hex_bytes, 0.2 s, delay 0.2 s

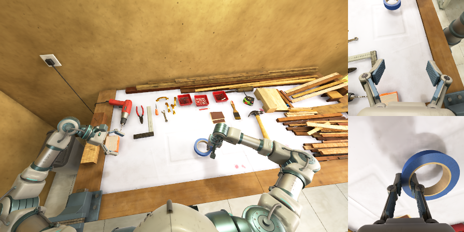R 228 787 317, -1 100 1, -96 -1 29, 17. L -262 605 265, 70 71 -5, -8 0 -100, 88. Base. Head -8 54. Camera 837, 0 81 58, 100 0 0

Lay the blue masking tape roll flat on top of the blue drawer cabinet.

86C8D6600800800800FFF8037FF802800800800156800800800800800
